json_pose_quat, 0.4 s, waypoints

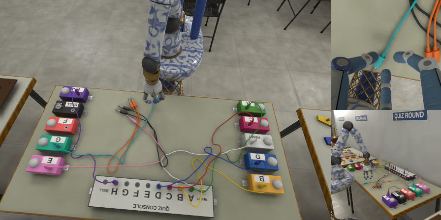R 359 -50 68, 1 1 -100, -28 -96 -1, 30, tips 0 -23 146, 20 12 146, -20 12 147. Base. Camera 857 23 844, -49 -1 -87, -7 100 3
{"arm": {"position": [0.359, -0.050, 0.068], "rotation": [0.007, -0.990, 0.143, -0.003], "gripper": 0.030, "thumb": [0.000, -0.023, 0.146], "index": [0.020, 0.012, 0.146], "middle": [-0.020, 0.012, 0.147]}, "base": [0.000, 0.000, 0.000]}

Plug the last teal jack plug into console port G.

{"arm": {"position": [0.319, -0.047, 0.019], "rotation": [0.008, -0.991, 0.133, 0.031], "middle": [-0.020, 0.012, 0.146]}}
